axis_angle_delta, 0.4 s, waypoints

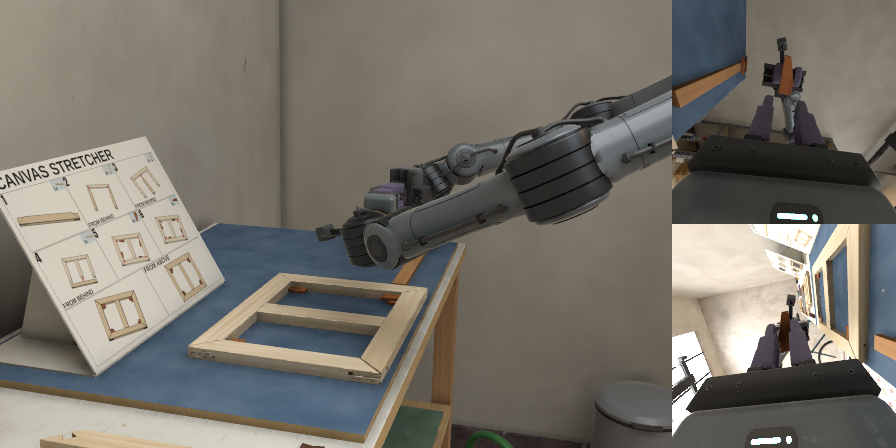R 660 9 163, 17 99 0, 0 0 -100, 19. L 620 65 162, 17 -98 0, 0 0 100, 31. Base. Camera 182 1302 460, 39 -89 -24, -91 -40 1

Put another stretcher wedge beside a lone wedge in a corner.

right rotation: 0.84 0.53 -0.11 0.2; gripper: 1.3
left position: 0.7 -3.9 -0.1; rotation: 0.92 0.40 0.00 0.5
